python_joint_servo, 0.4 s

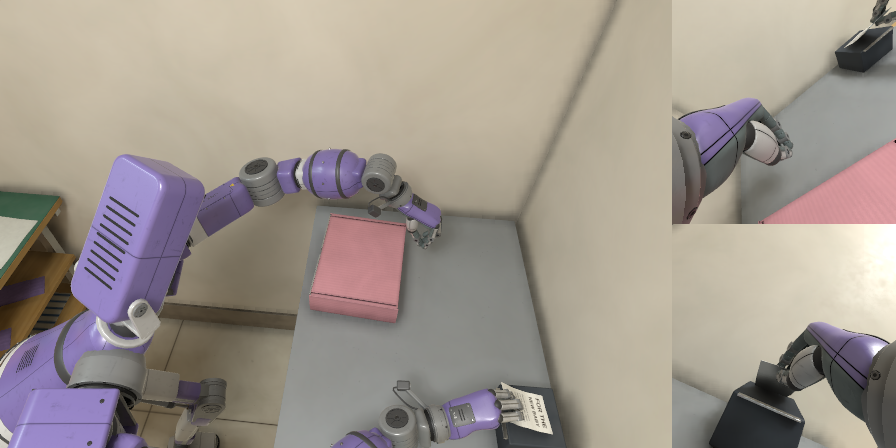R joints 121 32 -93 72 -25 -36 121, 831 -130 126, 84 19 -51, 53 -6 85, 0, tips 15 43 123, 21 55 125, 4 56 124, -13 56 121. L joints 135 42 -80 62 84 -63 5, 732 259 145, 10 -3 -99, -95 28 -11, 0, tips 15 -42 124, 21 -52 126, 4 -51 125, -13 -51 121. Torso joints 241. Base. Camera 480 -444 1002, 4 67 -74, 100 -5 1
right.servo_j([2.110, 0.563, -1.618, 1.251, -0.432, -0.624, 2.107])
right.gripper.move(0.000)
right.move_thumb(0.015, 0.043, 0.123)
right.move_index(0.021, 0.055, 0.125)
right.move_middle(0.004, 0.056, 0.124)
right.move_ring(-0.013, 0.056, 0.121)
left.servo_j([2.360, 0.728, -1.388, 1.086, 1.474, -1.108, 0.081])
left.gripper.move(0.000)
left.move_thumb(0.015, -0.042, 0.124)
left.move_index(0.021, -0.052, 0.126)
left.move_middle(0.004, -0.051, 0.125)
left.move_ring(-0.013, -0.051, 0.121)
torso.move(0.241)
base.move(0.000, 0.000, 0.000)

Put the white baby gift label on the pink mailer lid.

right.servo_j([2.126, 0.555, -1.614, 1.230, -0.409, -0.606, 2.090])
right.move_thumb(0.016, 0.049, 0.121)
right.move_index(0.021, 0.051, 0.123)
right.move_middle(0.004, 0.055, 0.124)
left.move_thumb(0.015, -0.045, 0.123)
left.move_index(0.021, -0.049, 0.124)
left.move_middle(0.004, -0.049, 0.124)
